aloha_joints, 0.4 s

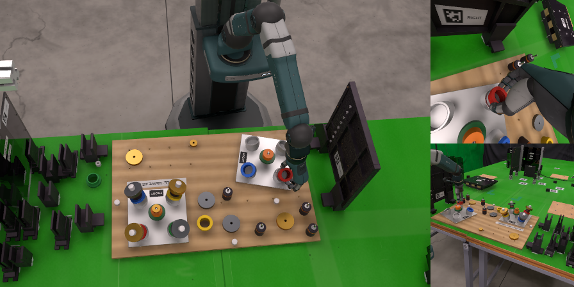R joints -4 29 88 49 -17, 606 43 79, -37 -20 -91, 86 29 -41, 39, tips 15 19 124, 21 72 125, 4 73 126. Torso joints 486. Base. Camera 1157 -405 1448, -46 15 -88, 22 97 6
[-0.071, 0.513, 1.538, 0.862, -0.294, 0.41, 0.015, 0.019, 0.124, 0.021, 0.072, 0.125, 0.004, 0.073, 0.126, 0.486, 0.000, 0.000, 0.000]

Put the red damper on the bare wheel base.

[-0.068, 0.513, 1.549, 0.851, -0.296, 0.25, 0.015, 0.029, 0.123, 0.021, 0.066, 0.124, 0.004, 0.068, 0.125, 0.486, 0.000, 0.000, 0.000]
